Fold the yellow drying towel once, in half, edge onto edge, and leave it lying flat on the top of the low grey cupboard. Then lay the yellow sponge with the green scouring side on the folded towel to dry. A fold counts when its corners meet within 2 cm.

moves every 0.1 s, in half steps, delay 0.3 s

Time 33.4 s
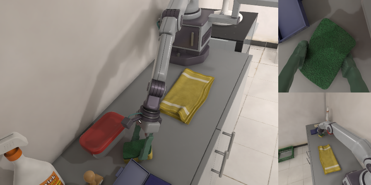C540 R481650353466589469456514589057

R501502502500500500490
R501502502500500500490
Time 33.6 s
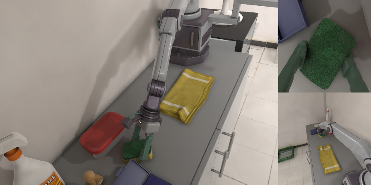C540 R481650353466589469456514589049

hold
hold
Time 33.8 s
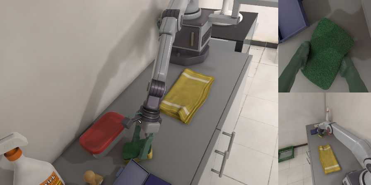C540 R481650353466589469456514589041

R499500503
R505494515
R511484528
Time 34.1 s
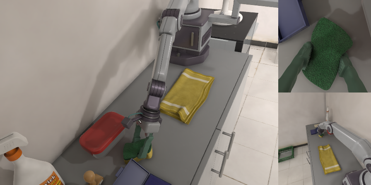C540 R482650353466589469456514589040

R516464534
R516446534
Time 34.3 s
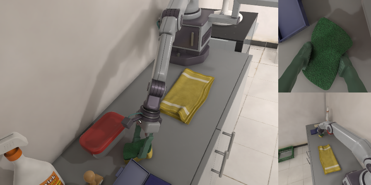C540 R482650354466589469456514589040

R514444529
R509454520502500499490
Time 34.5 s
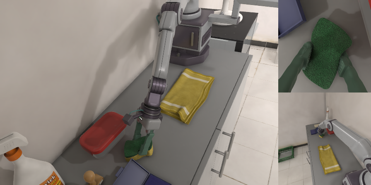C540 R483647358466589469456514589043

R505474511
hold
